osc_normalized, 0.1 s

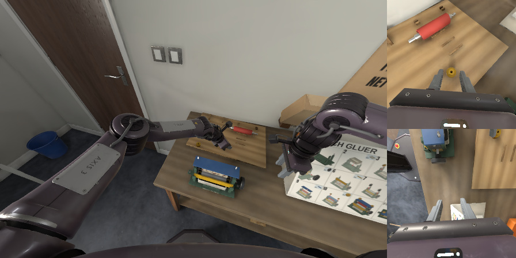R 367 -341 983, 0 0 -100, 96 -29 0, 44. L 589 -202 844, 24 -57 -78, -92 -38 0, 40. Base. Camera 136 -3 1451, 69 0 -73, 0 -100 0

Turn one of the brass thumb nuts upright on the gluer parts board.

[0.000, 0.000, 0.000, 0.000, 0.000, 0.000, 0.20, 0.005, -0.011, -0.014, 0.000, 0.000, 0.000, 0.27, 0.000, 0.000, 0.000]
